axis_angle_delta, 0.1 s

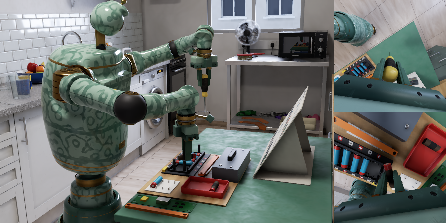R 452 -113 86, 0 0 -100, 56 -83 0, 17. L 430 310 274, -3 5 -100, 78 63 1, 29. Base. Camera 768 -1375 568, -28 93 -24, 96 28 -3

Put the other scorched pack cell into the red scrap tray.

right position: 2.8 -4.2 -0.5; rotation: 0.00 -0.01 1.00 20.7; gripper: 0.0
left position: 0.0 0.0 0.0; gripper: 1.9
base: 0.0 0.0 0.0
